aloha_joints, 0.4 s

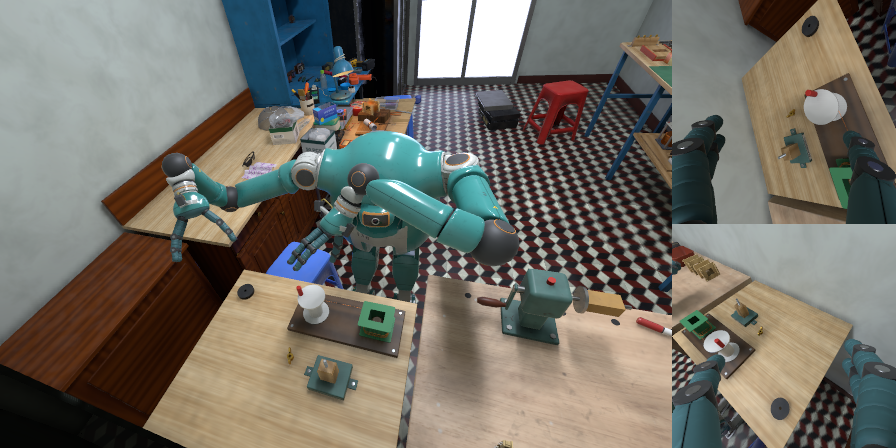R joints 26 70 47 112 -81 98 -98, 422 -410 276, 62 46 -64, 59 -81 0, 126, tips 0 -75 146, 12 74 147, -12 74 147. L joints 111 37 -53 121 -108 86 -103, 401 -108 248, 46 -48 -75, -68 36 -64, 126, tips 0 75 145, 12 -74 147, -12 -74 147. Torso joints 445. Base. Camera 849 133 830, -68 -26 -68, -25 96 -12
[1.934, 0.643, -0.929, 2.113, -1.892, 1.493, -1.806, 1.00, 0.000, 0.075, 0.145, 0.012, -0.074, 0.147, -0.012, -0.074, 0.147, 0.456, 1.228, 0.816, 1.957, -1.406, 1.715, -1.719, 1.00, 0.000, -0.075, 0.146, 0.012, 0.074, 0.147, -0.012, 0.074, 0.147, 0.445, 0.000, 0.000, 0.000]

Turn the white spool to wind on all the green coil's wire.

[1.962, 0.499, -1.054, 1.953, -1.970, 1.415, -2.039, 1.00, 0.000, 0.075, 0.145, 0.012, -0.074, 0.147, -0.012, -0.074, 0.147, 0.457, 1.228, 0.815, 1.957, -1.405, 1.714, -1.718, 1.00, 0.000, -0.075, 0.146, 0.012, 0.074, 0.147, -0.012, 0.074, 0.147, 0.445, 0.000, 0.000, 0.000]
